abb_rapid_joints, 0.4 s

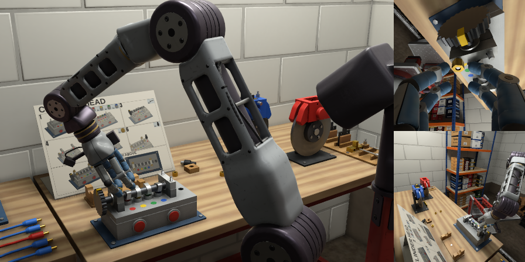R joints 38 23 100 -18 80 56, 621 -339 140, -48 -2 -88, 5 -100 -1, 28, tips 18 -22 147, 18 22 146, -18 22 146, -18 -22 147. Torso joints 277. Base. Camera 550 650 591, -11 -95 -30, -99 12 -1
MoveAbsJ [38.2,23.1,99.9,-18.4,80.0,55.5], vmax, fine, tool0;
g_MoveTo 27.7;
Set_thumb [18.4,-21.9,146.6];
Set_index [18.4,21.7,146.3];
Set_middle [-18.4,21.9,146.3];
Set_ring [-18.4,-21.7,146.5];
Set_torso [277.2];
Set_base [0.0,0.0,0.0];

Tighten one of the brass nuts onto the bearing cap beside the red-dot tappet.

MoveAbsJ [33.5,12.8,115.5,-34.7,57.0,20.5], vmax, fine, tool0;
g_MoveTo 27.9;
Set_index [18.4,21.6,146.4];
Set_middle [-18.4,22.0,146.2];
Set_ring [-18.4,-22.3,146.3];
